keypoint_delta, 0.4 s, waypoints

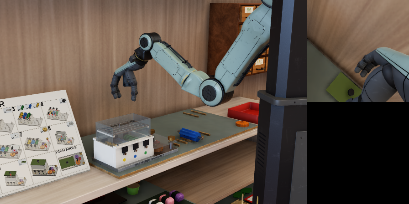R -115 388 1680, 2 100 0, -79 1 62, 70, tips 19 12 149, 31 101 150, 8 101 150, -13 48 80. Base. Camera 579, 0 24 97, 100 -1 0

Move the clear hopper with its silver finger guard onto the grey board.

R498490401532497480476503516t500482500i500518500m500518500r500500500 B499500500
